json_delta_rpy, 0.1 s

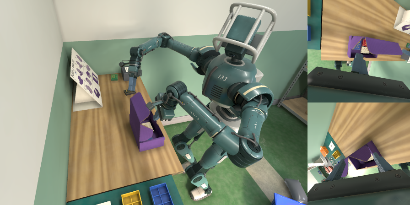R 531 -159 228, 24 53 -81, -33 -75 -58, 84. L 477 135 261, 21 -33 -92, -3 -94 33, 0. Base. Camera 686 692 832, -25 -73 -63, -96 28 6

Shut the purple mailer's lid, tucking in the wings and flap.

{"left": {"position": {"x": 6.5, "y": 9.1, "z": -15.2}, "rotation": {"roll": -3.6, "pitch": -0.3, "yaw": -0.7}}}
